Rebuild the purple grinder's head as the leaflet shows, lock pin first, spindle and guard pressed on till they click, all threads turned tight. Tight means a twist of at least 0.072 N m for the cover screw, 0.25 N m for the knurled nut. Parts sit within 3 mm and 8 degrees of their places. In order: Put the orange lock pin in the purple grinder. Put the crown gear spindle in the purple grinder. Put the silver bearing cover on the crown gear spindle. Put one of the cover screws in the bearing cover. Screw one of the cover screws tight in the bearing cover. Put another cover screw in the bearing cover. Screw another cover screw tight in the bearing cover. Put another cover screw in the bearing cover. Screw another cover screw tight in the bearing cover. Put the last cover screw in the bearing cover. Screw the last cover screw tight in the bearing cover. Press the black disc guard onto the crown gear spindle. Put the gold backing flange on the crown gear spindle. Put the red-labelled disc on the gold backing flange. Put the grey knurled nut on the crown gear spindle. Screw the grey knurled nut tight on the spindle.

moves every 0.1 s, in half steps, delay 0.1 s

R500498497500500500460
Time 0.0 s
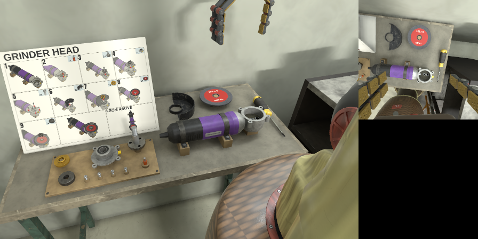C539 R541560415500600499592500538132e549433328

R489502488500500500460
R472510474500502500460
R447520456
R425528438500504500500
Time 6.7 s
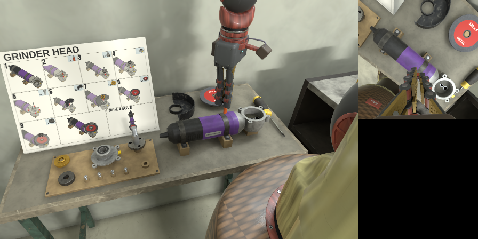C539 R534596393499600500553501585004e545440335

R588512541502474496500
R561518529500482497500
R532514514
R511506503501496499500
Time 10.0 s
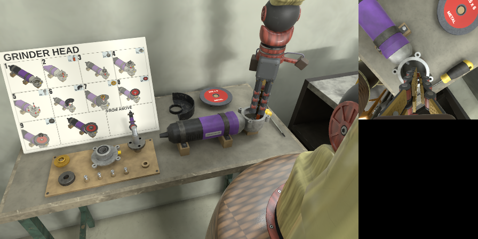C539 R559609400500600500535500594004e556449348

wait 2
R500498497
R500498497500500500510
R499498499500500500505
hold
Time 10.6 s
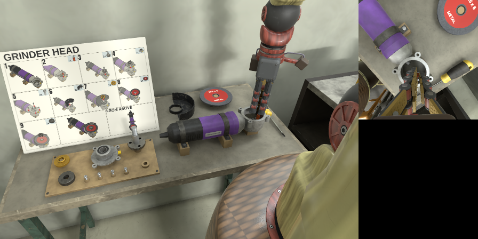C539 R559609400500600500535500594004e556449348

hold
R500496497
hold
hold
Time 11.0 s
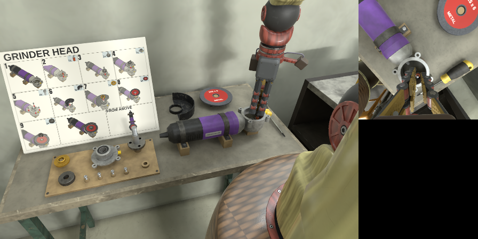C539 R559609400500600500535500594011e556449348

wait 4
R502498496
hold
hold
R496480496500502500519
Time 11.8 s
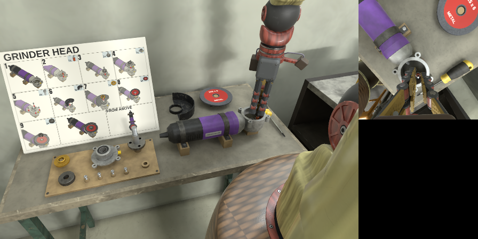C539 R559609400500600500535500594011e556449348

R485462492
R453454486501508499500
R420462477501512499500
R397476469500516500500
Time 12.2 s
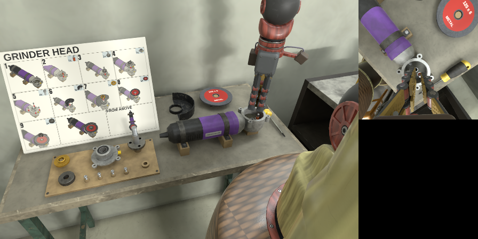C539 R556604399500600500538500593011e554445343

R390484470499516501500
R388490469499516501500
R390492470500516503500
R390492470500518503500
